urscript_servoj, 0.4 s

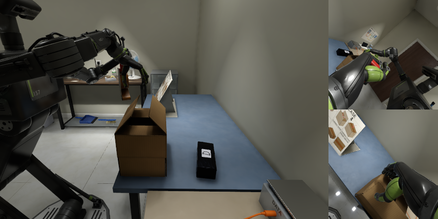R joints 102 6 -82 95 69 -83 66, 452 120 311, 0 0 -100, 91 42 0, 66, tips 15 6 124, 21 87 125, 4 87 125, -13 88 122, -27 90 109. L joints -3 66 32 101 160 -84 26, 293 328 441, -50 -86 1, -86 50 -11, 0, tips 36 -63 102, 20 -36 73, 5 -35 73, -9 -31 71, -21 -29 69. Torso joints 431. Base. Camera 639 -668 498, -6 93 -37, 100 6 0
servoj([1.7853, 0.1000, -1.4264, 1.6558, 1.2087, -1.4407, 1.1536]) # right
rq_move(79) # right
set_thumb([0.015, 0.006, 0.124]) # right
set_index([0.021, 0.087, 0.125]) # right
set_middle([0.004, 0.087, 0.125]) # right
set_ring([-0.013, 0.088, 0.122]) # right
set_little([-0.027, 0.090, 0.109]) # right
servoj([-0.0554, 1.1548, 0.5656, 1.7645, 2.7991, -1.4708, 0.4538]) # left
rq_move(255) # left
set_thumb([0.036, -0.063, 0.102]) # left
set_index([0.020, -0.036, 0.073]) # left
set_middle([0.005, -0.035, 0.073]) # left
set_ring([-0.009, -0.031, 0.071]) # left
set_little([-0.021, -0.029, 0.069]) # left
set_torso([0.431])
set_base([0.000, 0.000, 0.0000])

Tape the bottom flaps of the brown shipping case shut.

servoj([1.7847, 0.1024, -1.4260, 1.6573, 1.2087, -1.4403, 1.1540]) # right
set_middle([0.004, 0.088, 0.125]) # right
servoj([-0.0522, 1.1615, 0.5642, 1.7640, 2.7974, -1.4735, 0.4512]) # left
set_thumb([0.035, -0.076, 0.094]) # left
set_index([0.020, -0.045, 0.053]) # left
set_middle([0.005, -0.041, 0.051]) # left
set_ring([-0.011, -0.041, 0.047]) # left
set_little([-0.022, -0.040, 0.044]) # left
set_base([0.027, 0.004, -0.1879])
